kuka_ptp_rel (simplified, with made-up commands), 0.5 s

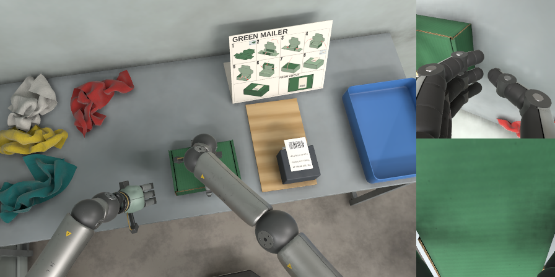R joints 87 -24 -145 22 -59 46 152, 660 45 54, 0 0 -100, 100 -1 0, 126, tips 0 -97 130, 23 94 134, 0 94 134, -23 95 133. L joints 97 58 -107 103 -54 5 44, 585 248 144, 24 -34 -91, 8 94 -34, 5, tips 0 12 145, 23 -11 146, 0 -10 146, -23 -11 147. Torso joints 750. Base. Camera 351 95 1302, 31 -6 -95, -19 -98 0

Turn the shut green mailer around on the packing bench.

R: PTP_REL {A1 3.47, A2 2.33, A3 -0.30, A4 8.22, A5 5.66, A6 -1.35, A7 -16.71}
R: SET_thumb({thumb_x 0.0, thumb_y 1.8, thumb_z 2.4})
R: SET_index({index_x 0.0, index_y 0.1, index_z -0.3})
R: SET_middle({middle_x 0.0, middle_y 0.3, middle_z -0.7})
R: SET_ring({ring_x 0.0, ring_y -0.8, ring_z 0.1})
L: GRIP(5.1)
